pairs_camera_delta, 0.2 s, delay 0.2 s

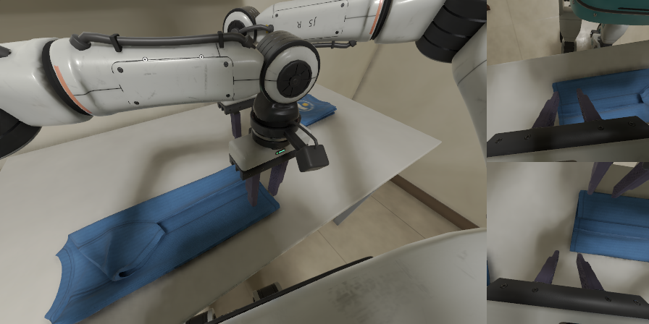R 11 -59 482, 4 70 71, -87 38 -32, 45. L 44 73 372, 0 68 73, -87 36 -33, 45. Base. Head -18 47. Camera 1181, 0 -68 -73

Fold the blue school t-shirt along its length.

R: position x=-16 y=+38 z=+1 rotation rx=-1.9 ry=-0.3 rz=+0.4 | L: position x=+17 y=+5 z=+21 rotation rx=+0.2 ry=+0.2 rz=-0.1 | base forward=+0 left=+0 turn_left=+0.0
